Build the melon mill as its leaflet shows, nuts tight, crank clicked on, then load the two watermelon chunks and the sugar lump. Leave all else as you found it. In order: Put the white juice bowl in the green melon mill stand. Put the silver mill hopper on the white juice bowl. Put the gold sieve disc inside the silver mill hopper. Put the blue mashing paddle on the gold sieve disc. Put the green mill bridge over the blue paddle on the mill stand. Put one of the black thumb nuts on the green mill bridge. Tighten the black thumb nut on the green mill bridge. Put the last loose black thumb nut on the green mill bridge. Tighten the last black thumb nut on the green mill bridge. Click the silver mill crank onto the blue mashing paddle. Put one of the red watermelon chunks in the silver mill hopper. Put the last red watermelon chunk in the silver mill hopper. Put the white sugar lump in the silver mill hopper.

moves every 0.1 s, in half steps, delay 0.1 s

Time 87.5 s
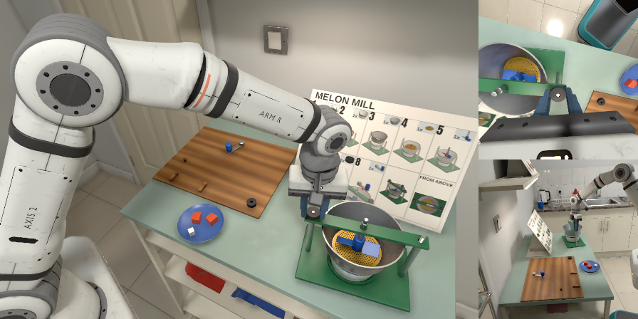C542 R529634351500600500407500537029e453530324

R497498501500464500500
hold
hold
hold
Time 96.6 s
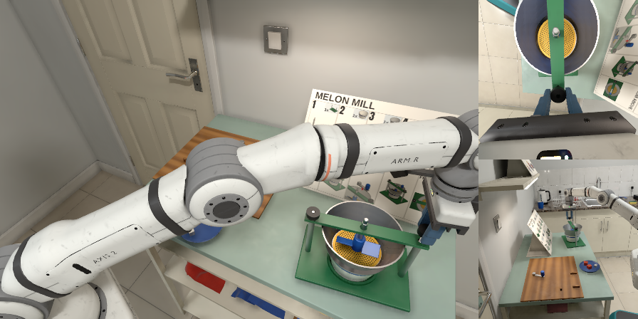C542 R580629333500600500528500596028e488570318

R500512500
R500512500
R500512500
R500512500
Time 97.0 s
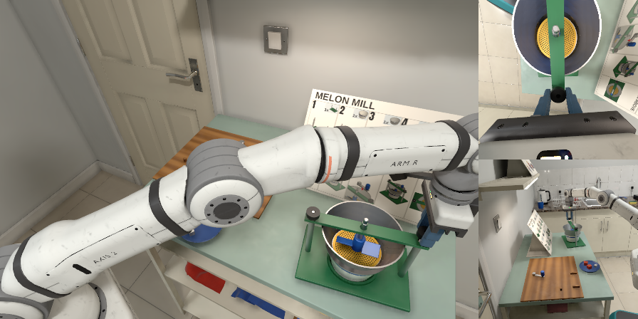C542 R580632333500600500529500596028e488570318

R500504500
hold
hold
R501500503500548500500
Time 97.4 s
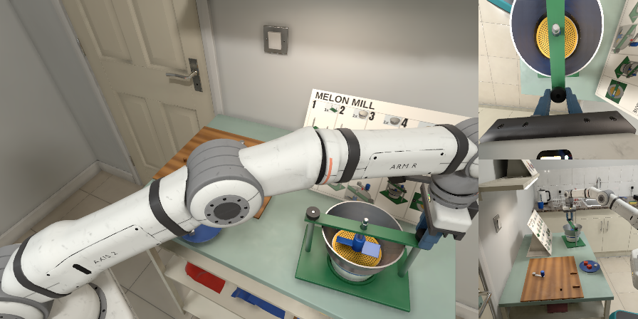C542 R580633333500600500529500596028e488570318

R501500503501596498500
R499500502501618498500
R499500502501620498500
R499500502500622500500
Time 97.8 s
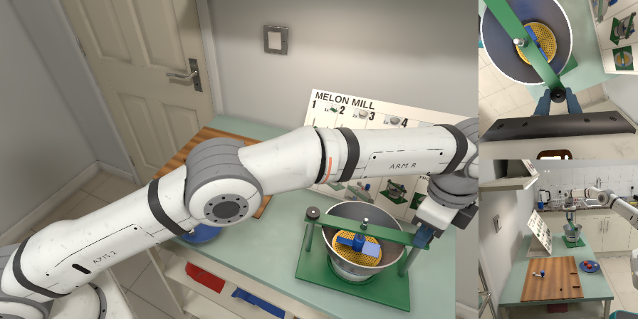C542 R580633333501600500586500550028e488570318

R499500502502622501500
R498498503501622498500
R498498503501622498500
R498498503503622499500
